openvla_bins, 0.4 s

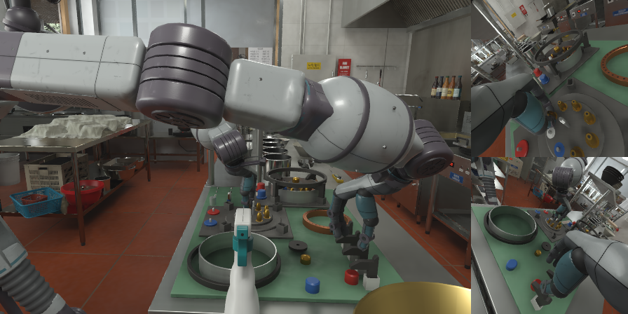R 262 177 744, -1 97 24, -46 -22 86, 45, tips 21 25 154, 30 91 155, 6 91 155. L 40 159 1121, 1 97 25, -29 24 -93, 0, tips 22 -43 152, 27 -72 155, 9 -55 79. Camera 466, 1 -97 -22

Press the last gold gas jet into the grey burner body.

128 128 128 128 128 128 97 128 128 128 128 128 128 128 128 128 128 132 129 128 128 128 0 127 128 128 128 129 127 128 128 128
